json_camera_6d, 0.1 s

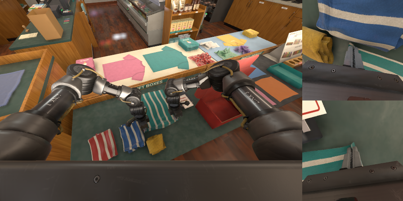R 185 132 746, 24 72 66, 32 58 -75, 3. L -42 198 699, 16 75 65, -32 -58 75, 3. Base. Head 0 54. Camera 1505, 0 -58 -81
{"right": {"position": [0.185, 0.132, 0.746], "rotation": [0.916, -0.390, 0.092, 0.322, 0.579, -0.749], "gripper": 0.003}, "left": {"position": [-0.042, 0.198, 0.699], "rotation": [-0.933, 0.329, -0.149, -0.323, -0.578, 0.749], "gripper": 0.003}, "base": [0.000, 0.000, 0.000], "head": [-0.001, 0.950]}

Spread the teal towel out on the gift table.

{"right": {"position": [0.184, 0.132, 0.746], "rotation": [0.916, -0.391, 0.092, 0.322, 0.579, -0.749], "gripper": 0.036}, "left": {"position": [-0.042, 0.198, 0.699], "rotation": [-0.933, 0.329, -0.149, -0.323, -0.578, 0.749], "gripper": 0.036}, "base": [0.000, 0.000, 0.000], "head": [-0.002, 0.949]}
